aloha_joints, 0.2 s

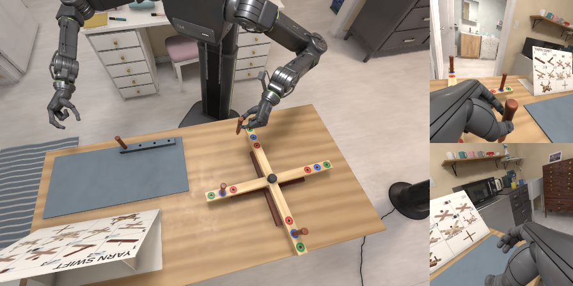R joints 80 54 -96 87 46 -17 110, 671 -212 171, 34 74 -58, 91 -42 0, 44, tips 12 11 104, 20 68 105, 5 68 105, -8 34 55, -17 33 50. L joints -45 52 43 135 64 -42 67, 409 347 191, 43 -66 -61, -84 -55 1, 4, tips 13 -26 104, 13 -50 105, 6 -37 52, -9 -35 47, -18 -35 43. Torso joints 739. Base. Camera 807 435 767, -44 -21 -88, -45 89 1
[-0.782, 0.901, 0.757, 2.349, 1.112, -0.735, 1.172, 0.05, 0.013, -0.026, 0.104, 0.013, -0.050, 0.105, 0.006, -0.037, 0.052, -0.009, -0.035, 0.047, -0.018, -0.035, 0.043, 1.391, 0.946, -1.672, 1.527, 0.800, -0.299, 1.923, 0.55, 0.012, 0.011, 0.104, 0.020, 0.068, 0.105, 0.005, 0.068, 0.105, -0.008, 0.034, 0.055, -0.017, 0.033, 0.050, 0.739, 0.000, 0.000, 0.000]

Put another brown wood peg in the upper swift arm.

[-0.872, 0.711, 0.882, 2.294, 1.274, -0.737, 0.896, 0.00, 0.014, -0.040, 0.100, 0.015, -0.038, 0.101, 0.006, -0.037, 0.052, -0.009, -0.035, 0.047, -0.018, -0.035, 0.043, 1.391, 0.944, -1.672, 1.524, 0.799, -0.300, 1.923, 0.55, 0.012, 0.012, 0.104, 0.020, 0.068, 0.105, 0.005, 0.068, 0.105, -0.008, 0.034, 0.054, -0.017, 0.033, 0.050, 0.739, 0.000, 0.000, 0.000]
